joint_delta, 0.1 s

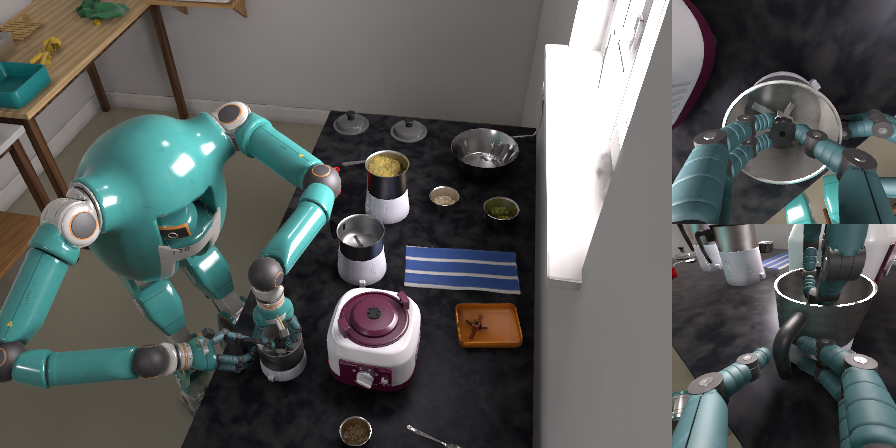R joints 41 68 -39 119 -76 25 -138, 449 -93 49, 29 86 -41, 95 -32 -1, 27, tips 0 -22 146, 12 21 147, -12 21 147. L joints 108 28 -73 78 -94 89 -40, 515 -44 83, 0 0 -100, -41 -91 0, 18, tips 0 18 145, 12 -17 146, -12 -17 146. Torso joints 403. Base. Camera 1244 -508 1244, -53 49 -69, 72 69 -6

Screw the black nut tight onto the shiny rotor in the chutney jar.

R500500500500500500500500t500500500i500500500m500500500 L503501494503503496233485t500482493i500515494m500514495 B500500500
